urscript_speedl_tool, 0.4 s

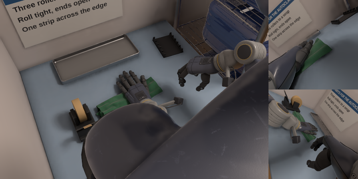R 173 722 591, -13 99 5, -90 -14 40, 40, tips 15 19 125, 23 74 126, 7 74 125, -10 40 66, -22 39 59. L -14 841 635, -15 88 46, 42 48 -78, 29, tips 55 -104 74, 27 -144 96, 4 -153 102, -17 -145 97, -40 -123 84. Base. Camera 1643, -3 78 62, 100 3 0

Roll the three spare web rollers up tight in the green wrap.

speedl(in_tool([0.000, 0.000, 0.000, 0.00, 0.00, 0.00]), a=5) # right
rq_move(148) # right
set_thumb([0.000, 0.000, 0.000]) # right
set_index([0.000, 0.000, 0.000]) # right
set_middle([0.000, 0.000, 0.000]) # right
set_ring([0.000, 0.000, 0.000]) # right
set_little([0.000, 0.000, 0.000]) # right
speedl(in_tool([0.001, -0.008, -0.015, 0.00, 0.00, 0.00]), a=5) # left
rq_move(177) # left
set_thumb([0.000, 0.000, 0.000]) # left
set_index([0.000, 0.000, 0.000]) # left
set_middle([0.000, 0.000, 0.000]) # left
set_ring([0.000, 0.000, 0.000]) # left
set_little([0.000, 0.000, 0.003]) # left
set_base([0.000, 0.000, 0.000])
